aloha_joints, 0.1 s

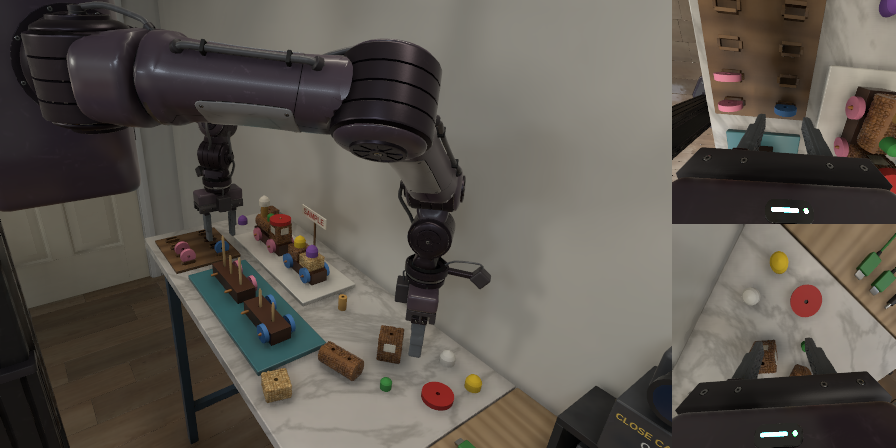R joints 92 49 -125 83 -56 4 -7, 500 -332 87, 0 0 -100, -73 -69 0, 57. L joints 81 57 -117 112 -60 -17 52, 366 248 72, -1 0 -100, 100 1 -1, 50. Torso joints 855. Base. Camera 10 -756 604, 53 73 -43, 82 -57 4
[1.413, 0.998, -2.034, 1.954, -1.039, -0.292, 0.907, 0.46, 1.597, 0.847, -2.187, 1.457, -0.981, 0.076, -0.126, 0.52, 0.855, 0.000, 0.000, 0.000]

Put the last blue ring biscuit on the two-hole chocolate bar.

[1.400, 0.993, -2.036, 1.939, -1.018, -0.295, 0.893, 0.43, 1.597, 0.846, -2.186, 1.455, -0.981, 0.076, -0.126, 0.52, 0.855, 0.000, 0.000, -0.001]
